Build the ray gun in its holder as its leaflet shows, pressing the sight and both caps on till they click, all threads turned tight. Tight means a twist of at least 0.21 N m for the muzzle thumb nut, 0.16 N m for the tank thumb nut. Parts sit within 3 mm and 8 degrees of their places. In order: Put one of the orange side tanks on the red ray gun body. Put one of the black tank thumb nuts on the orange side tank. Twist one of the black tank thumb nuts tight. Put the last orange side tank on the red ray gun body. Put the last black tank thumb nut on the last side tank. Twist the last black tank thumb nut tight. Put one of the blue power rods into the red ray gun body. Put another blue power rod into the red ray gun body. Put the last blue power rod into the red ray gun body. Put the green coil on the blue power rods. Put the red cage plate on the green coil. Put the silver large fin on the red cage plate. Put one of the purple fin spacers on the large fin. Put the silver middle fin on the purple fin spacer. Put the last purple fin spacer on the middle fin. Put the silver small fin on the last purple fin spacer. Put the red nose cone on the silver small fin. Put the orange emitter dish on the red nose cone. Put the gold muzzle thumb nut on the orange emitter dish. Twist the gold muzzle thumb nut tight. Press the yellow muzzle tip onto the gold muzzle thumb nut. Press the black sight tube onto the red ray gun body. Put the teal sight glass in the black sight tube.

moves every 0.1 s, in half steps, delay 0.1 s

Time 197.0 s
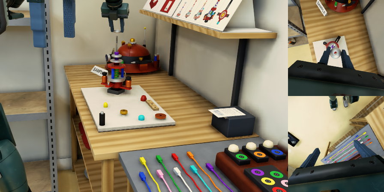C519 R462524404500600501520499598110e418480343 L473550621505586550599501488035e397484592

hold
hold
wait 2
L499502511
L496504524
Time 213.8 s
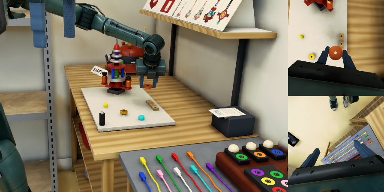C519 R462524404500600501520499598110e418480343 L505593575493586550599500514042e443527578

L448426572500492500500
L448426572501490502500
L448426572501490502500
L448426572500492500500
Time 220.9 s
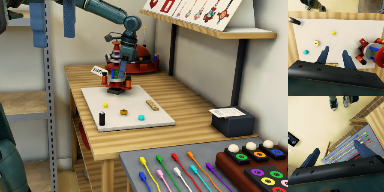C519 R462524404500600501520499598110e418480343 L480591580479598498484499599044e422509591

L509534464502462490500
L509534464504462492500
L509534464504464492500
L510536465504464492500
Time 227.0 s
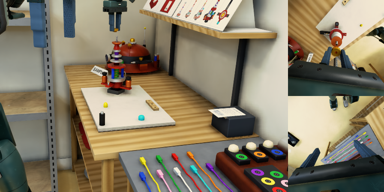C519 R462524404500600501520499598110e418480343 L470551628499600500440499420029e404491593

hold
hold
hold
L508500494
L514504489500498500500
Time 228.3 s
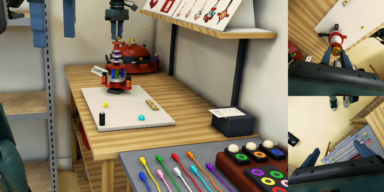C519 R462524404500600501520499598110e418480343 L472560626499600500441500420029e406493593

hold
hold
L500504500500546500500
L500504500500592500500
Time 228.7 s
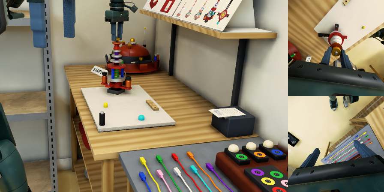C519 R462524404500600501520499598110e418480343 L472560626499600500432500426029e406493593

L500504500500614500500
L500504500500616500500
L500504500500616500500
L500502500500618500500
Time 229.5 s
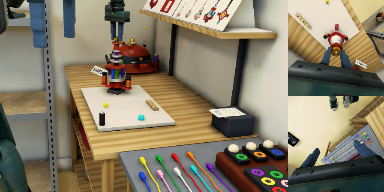C519 R462524404500600501520499598110e418480343 L472560626499600500432499573029e406494594

L500502500500618500500
L500502500500616500500
L500502500500614500500
L500502500500616500500
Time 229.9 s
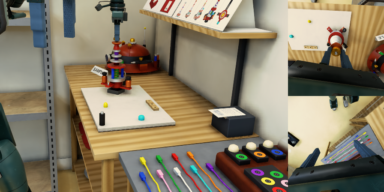C519 R462524404500600501520499598110e418480343 L472560626499600500509500600029e405494594

L500502500500616500500
L498502501500616500500
L498502501500614500500
L498502501500614500500
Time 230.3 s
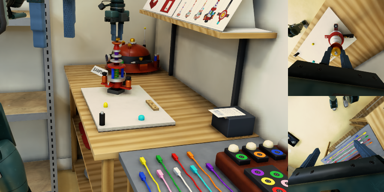C519 R462524404500600501520499598110e418480343 L472560626499600500580501561029e405495594

L500502500500614500500
L500502500500616500500
L498502501500616500500
L498502501500616500500
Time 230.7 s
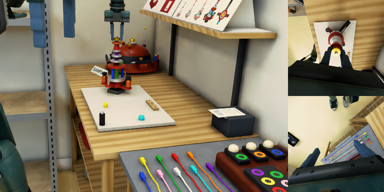C519 R462524404500600501520499598110e418480343 L472560626499600500598501482029e405495594

L498502501500614500500
L498502501500608500500
L500502500500570500500
hold
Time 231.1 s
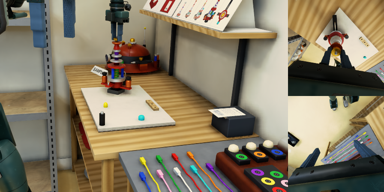C519 R462524404500600501520499598110e418480343 L472560626499600500564501423029e405495594

hold
L501502502500500500500
hold
L498502501500500500510
L500502500500498500509
hold
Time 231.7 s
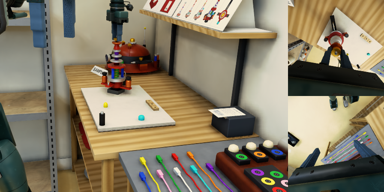C519 R462524404500600501520499598110e418480343 L472560626499600500562501421034e405495594

hold
L498498501502492499500
L498500501502456499500e496504501
L500502500500418500500
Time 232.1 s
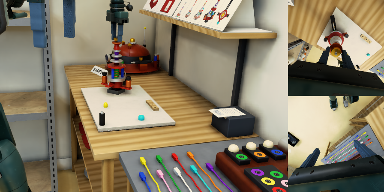C519 R462524404500600501520499598110e418480343 L472560626499600501566501425038e405495594

L503502500500396500500
L500500500500392500500
L500500500500392500500
L500500500499390498500
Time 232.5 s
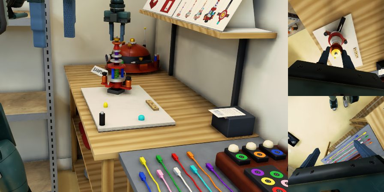C519 R462524404500600501520499598110e418480343 L472561626499600501599501489038e405495594

L500500500500392500500
L500500500500392500500
L500500500500390500500
L500500500500392500500
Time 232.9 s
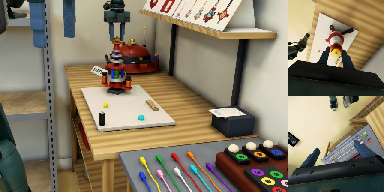C519 R462524404500600501520499598110e418480343 L472561626499600501578500562038e405495594

L500500500500390500500
L500500500500392500500
L500500500500390500500
L500500500500392500500
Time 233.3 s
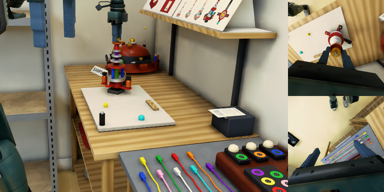C519 R462524404500600501520499598110e418480343 L472561626499600501511499599038e406494594

L500500500499392498500e498504501
L500500500499392498500
L500500500500392500500
L500500500500392500500
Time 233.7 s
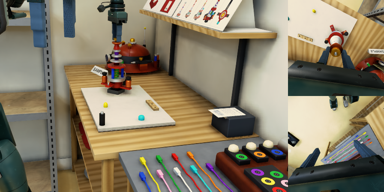C519 R462524404500600501520499598110e418480343 L472561626499600500438499578038e405494594

L502500499500392500500
L500500500500390500500
L500500500500390500500
L500500500500392500500
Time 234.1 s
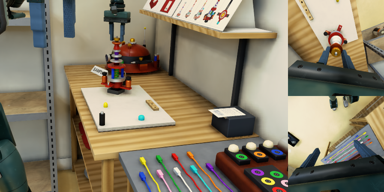C519 R462524404500600501520499598110e418480343 L472561626499600500401499511038e406493594

L500500500500392500500
L500500500500392500500
L500500500500390500500
L500500500500390500500
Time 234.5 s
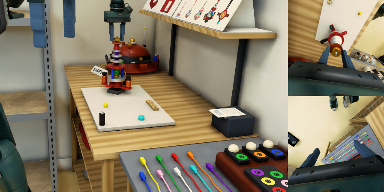C519 R462524404500600501520499598110e418480343 L472561626499600500422499438038e406493593

L500500500500390500500
L500500500500398500500
L500500500502436499500
L500500500502474499500
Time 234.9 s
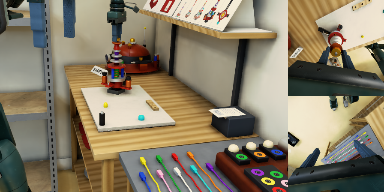C519 R462524404500600501520499598110e418480343 L472561626499600500484500401038e406492593

L500500500500496500500
L500500500500500500482
hold
hold
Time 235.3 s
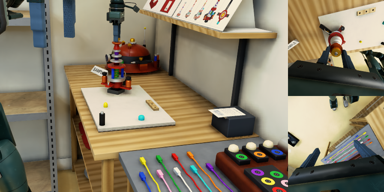C519 R462524404500600501520499598110e418480343 L472561626499600501489501401032e406492593

hold
L500500500500508500500
L500500500500544500500
L500500500500584500500
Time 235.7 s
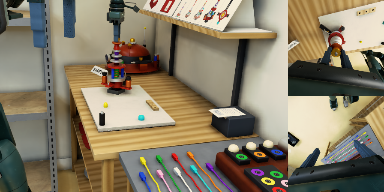C519 R462524404500600501520499598110e418480343 L472561626499600501484501401029e406492593

L500500500500604500500
L500500500501608502500
L500500500501610502500
L500500500500610500500
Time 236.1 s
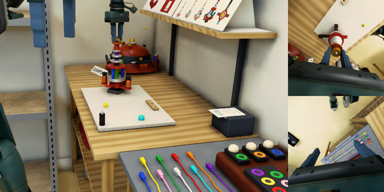C519 R462524404500600501520499598110e418480343 L472561626499600501422500438029e406492593

L500500500500610500500
L500500500500608500500
L500500500500608500500e500512503
L500498500501608502500
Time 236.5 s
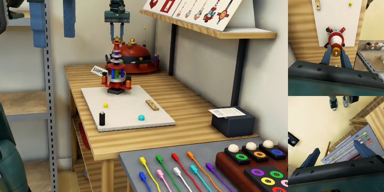C519 R462524404500600501520499598110e418480343 L472561626499600501401499512029e405493594

L500498500501610502500
L498498501500610500500
L498498501500610500500
L500498500501608502500
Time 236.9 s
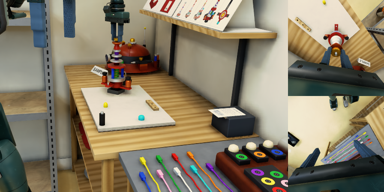C519 R462524404500600501520499598110e418480343 L472561626499600500438500579029e405494594

L500498500501608502500
L500498500501610502500
L500498500500610500500
L500498500500608500500
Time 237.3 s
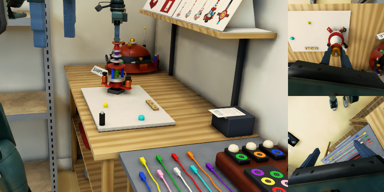C519 R462524404500600501520499598110e418480343 L472561626499600500512500599029e406495594

L500498500502608499500
L500498500502610499500
L500498500502610499500
L500498500502610499500
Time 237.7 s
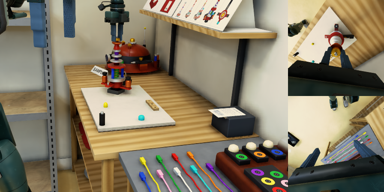C519 R462524404500600501520499598110e418480343 L472561626499600500579501562029e405495594

L500498500502608499500
L500498500502608499500
L500498500502608499500
L500498500500610500500
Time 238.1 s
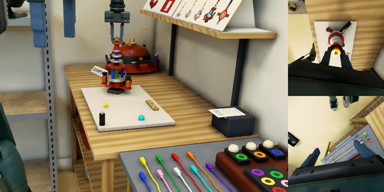C519 R462524404500600501520499598110e418480343 L472561626499600500599501489029e405495594

L500498500500610500500
L500498500500602500500
L500498500500566500500
L500498500500526500500
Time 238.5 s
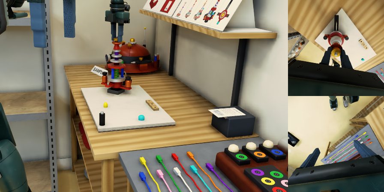C519 R462524404500600501520499598110e418480343 L472561626499600501566501425029e405496594

hold
hold
L499498498500500500510
L499498498500500500509
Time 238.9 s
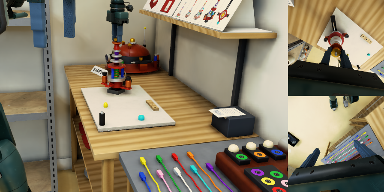C519 R462524404500600501520499598110e418480343 L472561626499600501562501421029e405496594

hold
hold
L501500502500492500500
L500500500500456500500
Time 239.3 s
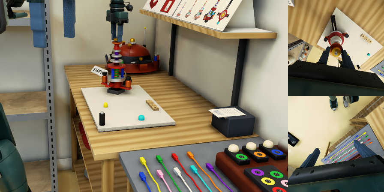C519 R462524404500600501520499598110e418480343 L472561626499600501562501422038e405495594

L500500500500416500500
L500500500500396500500
L500500500500392500500e497504500
L500500500500392500500
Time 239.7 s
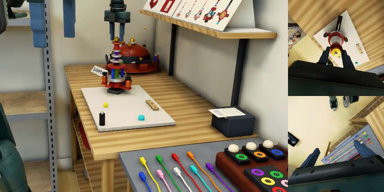C519 R462524404500600501520499598110e418480343 L472561626499600500595501469038e405495594

L500500500500390500500
L500500500500390500500
L500500500500392500500
L500500500500392500500
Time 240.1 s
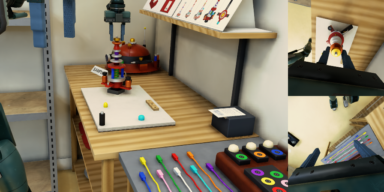C519 R462524404500600501520499598110e418480343 L472561626499600500589501546038e405495594

L498500501500392500500
L500500500500390500500
L500500500500392500500
L500500500500392500500
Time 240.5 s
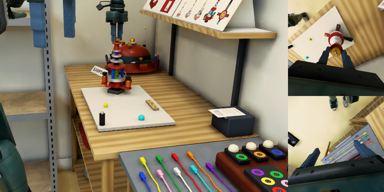C519 R462524404500600501520499598110e418480343 L472561626499600500530500595038e406494594

L500500500500390500500
L500500500500392500500
L500500500500392500500
L500500500500390500500
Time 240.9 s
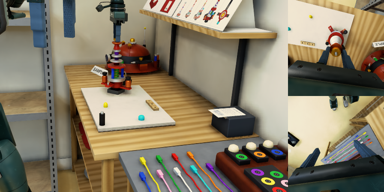C519 R462524404500600501520499598110e418480343 L472561626499600501454499589038e406494594

L500500500500390500500e497504500
L500500500500392500500
L502500499500392500500
L500500500500390500500
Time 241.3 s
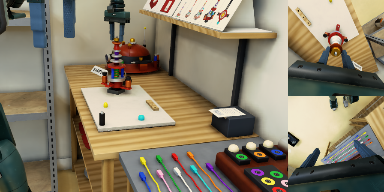C519 R462524404500600501520499598110e418480343 L472561626499600500405499531038e406494594

L500500500502390499500
L500500500502392499500
L500500500500392500500
L500500500499390498500
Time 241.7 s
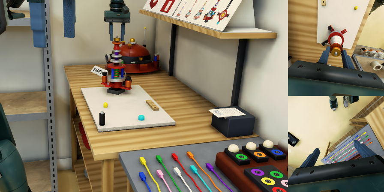C519 R462524404500600501520499598110e418480343 L472561626499600501411499454038e406493593

L500500500500390500500
L500500500500392500500
L502500499500400500500
L500500500500434500500
